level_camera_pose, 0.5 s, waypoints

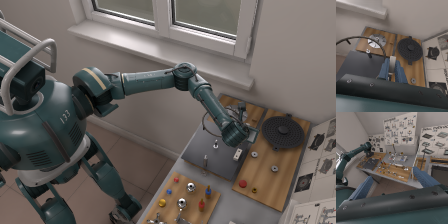R -433 536 223, 88 47 8, 4 10 -99, 110. L 238 820 657, 38 66 65, 86 0 -50, 16. Base. Camera 994, -4 74 68, 100 6 0
R392634306588547508504510401110 L559705414538566565586500450016 B500500500

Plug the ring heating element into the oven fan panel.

L554717405537567565586500450000
